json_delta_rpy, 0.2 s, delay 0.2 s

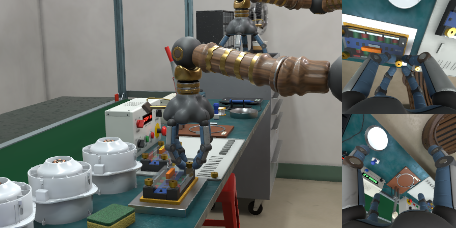R 621 -348 275, 0 0 -100, 0 100 0, 195, tips 0 -110 179, 109 0 179, 0 109 179, -109 0 179. L 610 489 77, 0 0 -100, 84 -55 0, 30, tips 0 25 178, 25 0 179, 0 -25 179, -25 0 179. Base. Camera 272 1627 426, 32 -93 -18, -95 -32 -3

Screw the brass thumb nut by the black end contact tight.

{"left": {"position": {"x": 0.3, "y": -0.8, "z": 0.4}, "rotation": {"roll": 0.0, "pitch": 0.0, "yaw": -0.8}, "grip": 0.10, "thumb": {"thumb_x": 0.0, "thumb_y": -1.0, "thumb_z": 0.0}, "index": {"index_x": -1.0, "index_y": 0.0, "index_z": 0.0}, "middle": {"middle_x": 0.0, "middle_y": 1.0, "middle_z": 0.0}, "ring": {"ring_x": 1.0, "ring_y": 0.0, "ring_z": 0.0}}}
